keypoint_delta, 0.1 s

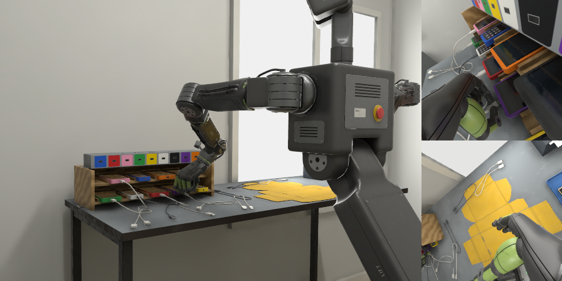R 461 33 1801, -72 42 -55, -5 77 64, 96, tips 15 -12 123, 21 106 124, 4 106 125, -13 107 122, -28 104 102. L -95 274 1519, -10 98 19, 85 -2 53, 2, tips 19 -33 107, 19 -55 107, 6 -45 63, -10 -43 56, -22 -42 51. Base. Camera 303, 0 5 100, 100 -1 0

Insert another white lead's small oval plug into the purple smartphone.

R500500500 L500500499497500498504500503t498495496i501507497m500500501r500500500l500500500 B500500500
